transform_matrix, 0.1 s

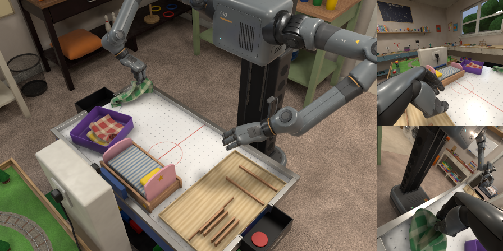R 368 -368 110, -1 0 -100, -35 94 1, 0, tips 15 37 124, 24 52 125, 6 50 126, -13 47 121. L 435 232 176, -2 -59 -81, -93 30 -20, 25, tips 17 -26 123, 25 -67 124, 6 -67 124, -14 -67 121. Base. Camera 1137 750 1070, -50 -52 -69, -70 72 -4
right matrix: -0.937 -0.349 -0.007 0.368 -0.349 0.937 0.004 -0.368 0.005 0.006 -1.000 0.110; gripper: 0.000; thumb: 0.015 0.037 0.124; index: 0.024 0.052 0.125; middle: 0.006 0.050 0.126; ring: -0.013 0.047 0.121
left matrix: -0.366 -0.931 -0.018 0.435 -0.748 0.305 -0.590 0.232 0.555 -0.203 -0.807 0.176; gripper: 0.025; thumb: 0.017 -0.026 0.123; index: 0.025 -0.067 0.124; middle: 0.006 -0.067 0.124; ring: -0.014 -0.067 0.121
base: 0.000 0.000 0.000

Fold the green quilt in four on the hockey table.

right matrix: -0.942 -0.334 -0.008 0.375 -0.334 0.942 0.004 -0.366 0.006 0.006 -1.000 0.132; thumb: 0.020 0.065 0.113; index: 0.023 0.034 0.117; middle: 0.006 0.040 0.121; ring: -0.012 0.048 0.121
left matrix: -0.365 -0.931 -0.018 0.435 -0.748 0.305 -0.590 0.233 0.554 -0.202 -0.807 0.176; ring: -0.015 -0.068 0.121
